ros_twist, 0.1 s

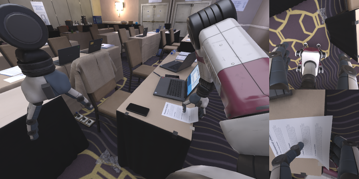R 396 -622 25, 10 5 -99, -88 -47 -11, 55, tips 0 -37 145, 23 36 147, 0 36 147, -23 36 147. L 531 -22 270, 0 0 -100, 0 -100 0, 126, tips 0 76 145, 23 -74 147, 0 -74 147, -23 -74 147. Camera 218 -53 520, 67 -50 -55, -60 -80 0

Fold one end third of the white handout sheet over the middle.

right_twist: {linear: {x: 0.008, y: 0.006, z: 0.009}, angular: {x: 0.02, y: 0.07, z: -0.01}}
right_gripper: {position: 0.062}
right_thumb: {thumb_x: 0.000, thumb_y: 0.019, thumb_z: 0.000}
right_index: {index_x: 0.000, index_y: 0.000, index_z: 0.000}
right_middle: {middle_x: 0.000, middle_y: 0.000, middle_z: 0.000}
right_ring: {ring_x: 0.000, ring_y: 0.000, ring_z: 0.000}
left_twist: {linear: {x: 0.000, y: -0.001, z: 0.000}, angular: {x: 0.00, y: 0.00, z: 0.00}}
left_gripper: {position: 0.126}
left_thumb: {thumb_x: 0.000, thumb_y: 0.000, thumb_z: 0.000}
left_index: {index_x: 0.000, index_y: 0.000, index_z: 0.000}
left_middle: {middle_x: 0.000, middle_y: 0.000, middle_z: 0.000}
left_ring: {ring_x: 0.000, ring_y: 0.000, ring_z: 0.000}
